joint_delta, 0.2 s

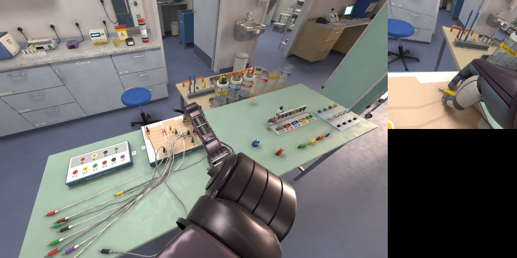R joints 13 32 26 76 11 -63 48, 475 -544 900, 32 12 -94, 35 -94 0, 8, tips 13 24 104, 13 54 106, 6 36 63, -8 34 56, -18 33 50. Torso joints 762. Base. Head -56 48. Camera 94 -70 1482, 37 -56 -74, -83 -55 0

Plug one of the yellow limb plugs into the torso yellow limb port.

R500498500490500511499501t499500500i500500500m500500500r500500500l500500500 B500500500
